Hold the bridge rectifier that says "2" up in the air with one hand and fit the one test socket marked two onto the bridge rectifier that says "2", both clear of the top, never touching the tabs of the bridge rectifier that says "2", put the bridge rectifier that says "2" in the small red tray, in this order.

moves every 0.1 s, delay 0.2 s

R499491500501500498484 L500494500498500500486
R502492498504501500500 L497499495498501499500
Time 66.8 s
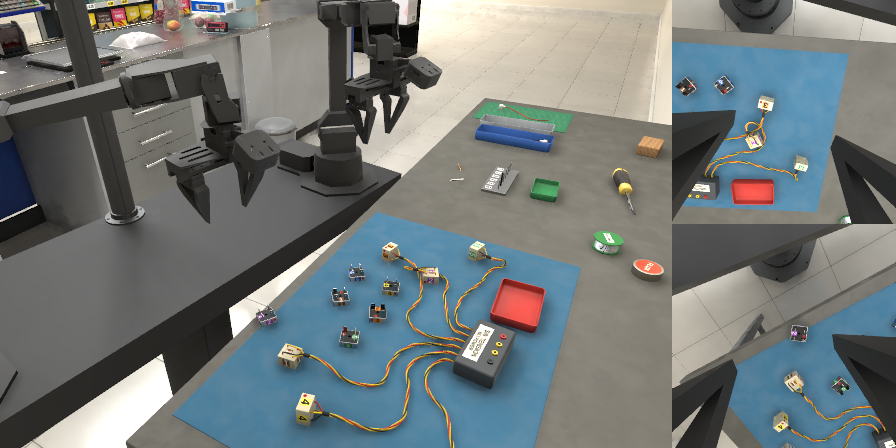C531 R458597416499600499562501579066 L519587471500600501562499578066

R506494496508503503500 L493505487
R511496491514506508500 L485513476497503498500
R517498486520509513500 L476520465497505497500
R521498482526511517500 L468524457496507497500
R524498479531514520500 L462528450495509497500
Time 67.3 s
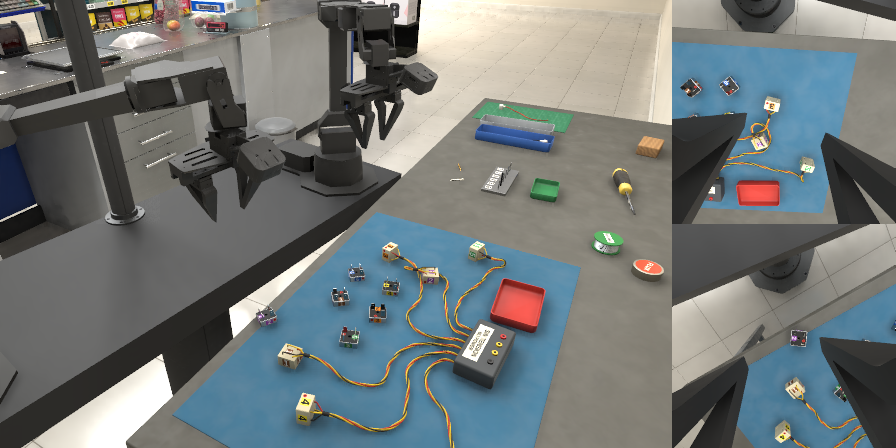C531 R459597415493599508565498576050 L516590468501600500563499578052

R526497477535515521500 L458532447495509497500
R527496476537516521500 L455534445495510497500
R527495476538517519500 L454535444495510497500
R527494476538518517500 L454536444495510497500
R527495476539518516500 L454535444494510497500
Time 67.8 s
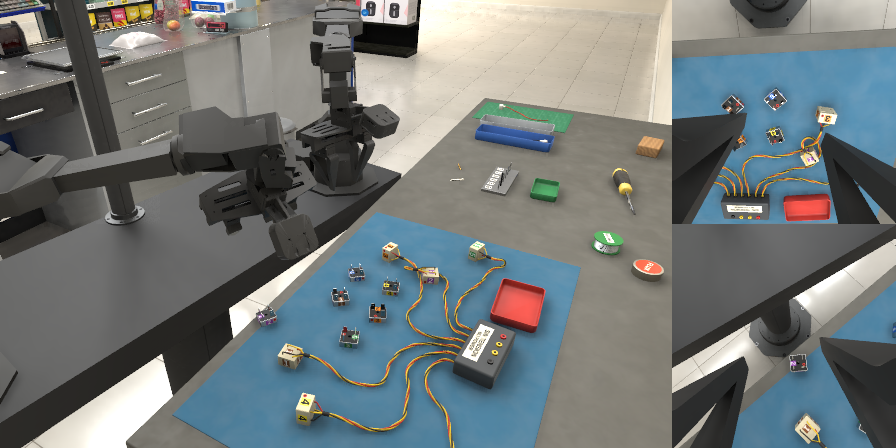C531 R469598408472581551580491559050 L502603449504600496571500570052

R528496475539519515500 L453534444494510498500
R528496475540520514500 L452532445494510498500
R529494475540521512500 L452531446495510498500
R530494475540521511500 L456529450495510498500
R530494474540522509500 L461527455495509498500
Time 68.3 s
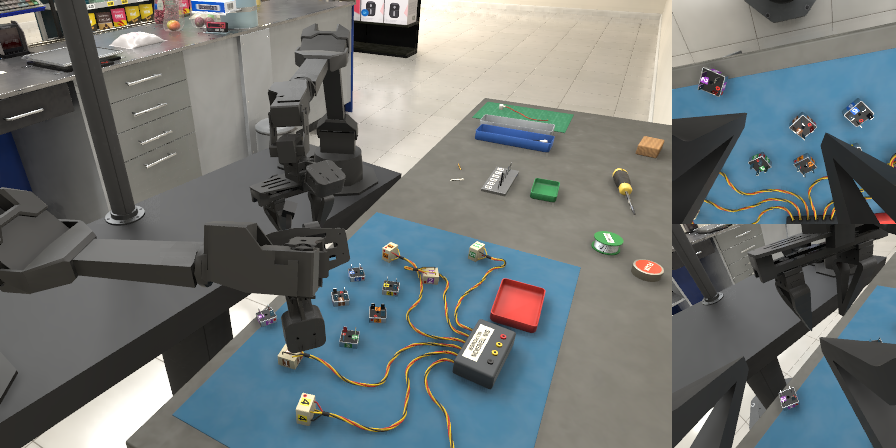C531 R479599399475538589594489531050 L485618429507599491580500560052

R530494474538522507500 L470521464496508499500
R528494475536521506500 L477514472496506499500
R525494477531519504500 L485507481
R521494481526516503500
R516494486518512501500
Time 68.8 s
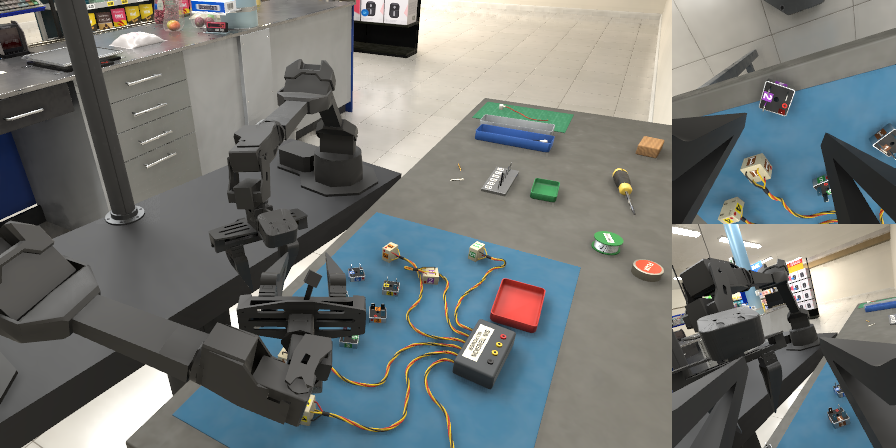C531 R491598390500487599600494499050 L472629414507599486586501551052

R509494491511507500500
hold
R502495497
hold
hold
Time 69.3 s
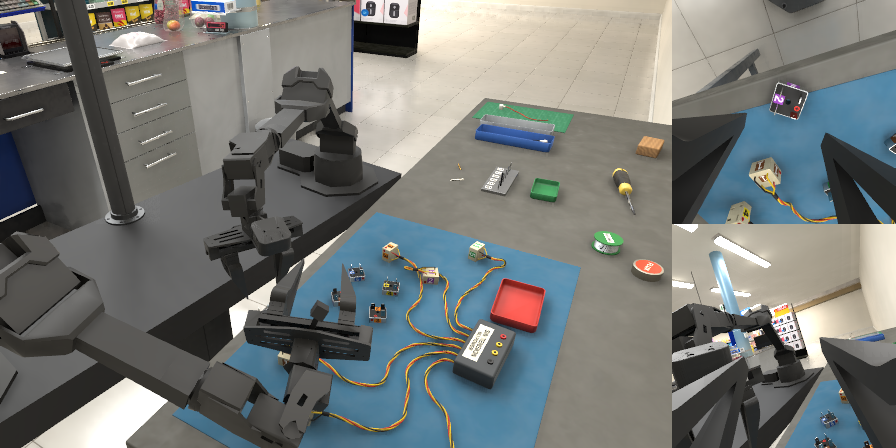C531 R495598386512469594599498486050 L471631412508599486586501551052

L499494498
L499499499498501499500
L499508499497501497500
L499520499498501496500
L498524498497502495500
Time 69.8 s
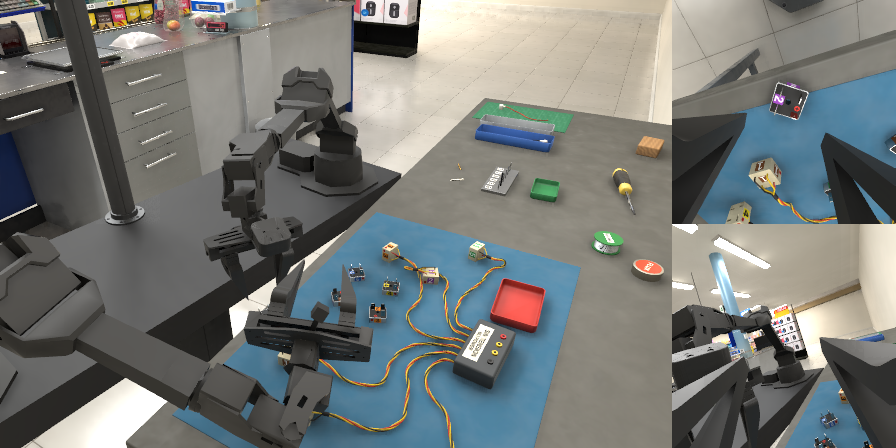C531 R495598386513468594599498486050 L471631412508599486586500551052

L498523498
L499520498498502496500
L499513499
L500507499498501498500
hold
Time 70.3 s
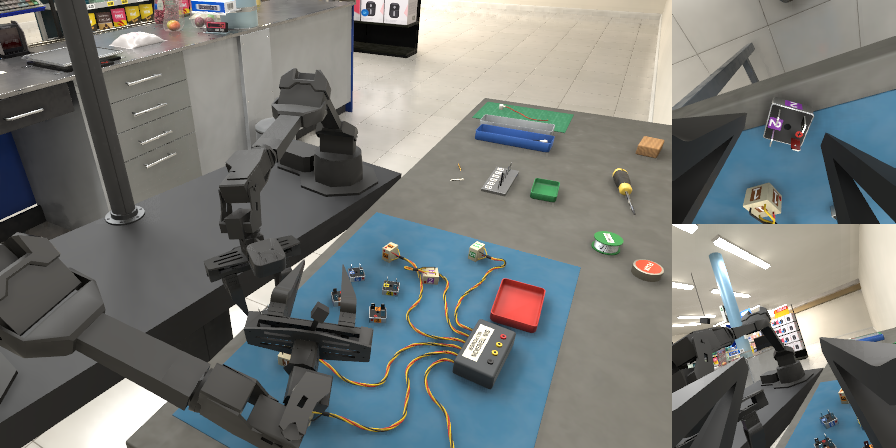C531 R495598386513468594599498486050 L471641412513598484587496549052

hold
L499495498
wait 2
L499492497
L499488496498500501500
L500487495
L500487495
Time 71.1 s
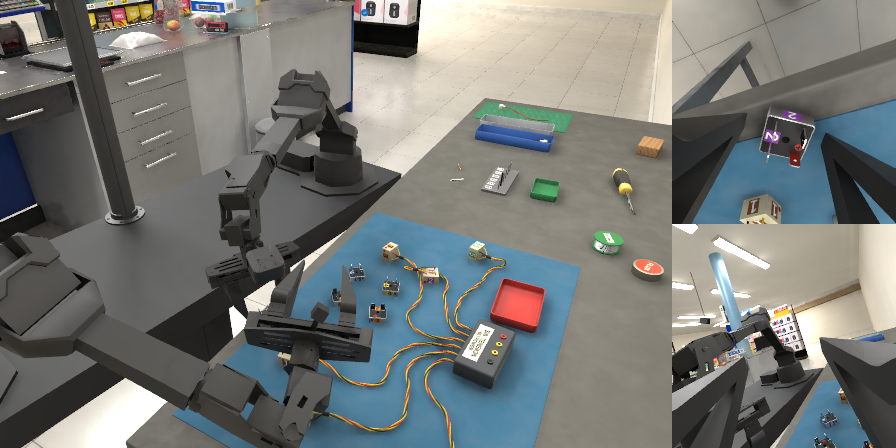C531 R495598386513468594599498486050 L471644412514598484587495548052

hold
hold
L501491496498500501460
L501491496498500501460
L501491496498500500460
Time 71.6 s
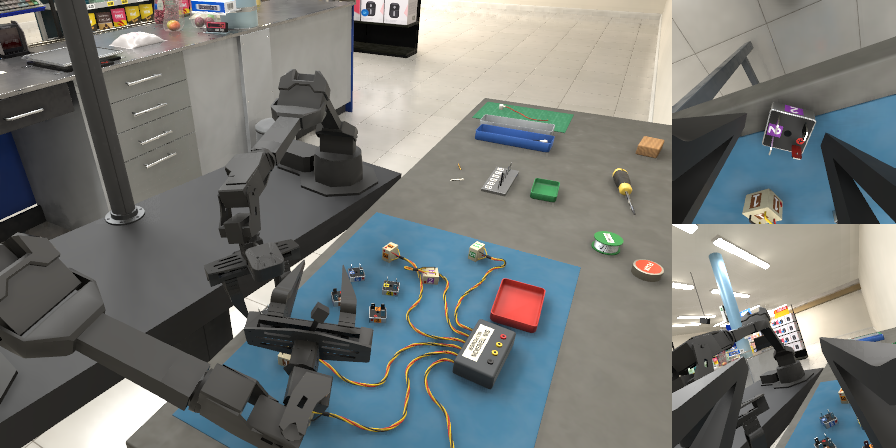C531 R495598386513468594599498486050 L471642412514598484587496548052

L500491496498500500472
hold
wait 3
R500491499 L499470496496500501500
R499488500501500498500 L500448495494500502500
L503430495491497503500
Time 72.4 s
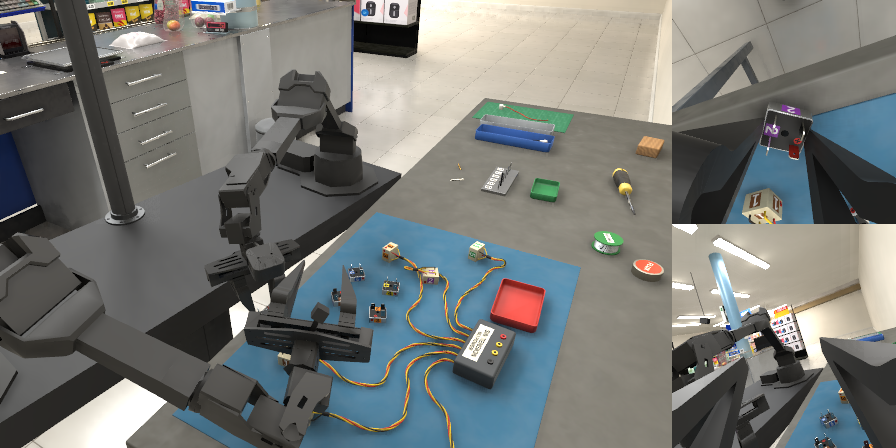C531 R495598386513468594599498486050 L471642412514598484587496548028

L508416494488492506500
R499488500500500497500 L520408493481482510500
L531408492476473514500
L541410491472467517500
R499487502 L545411490471464519500
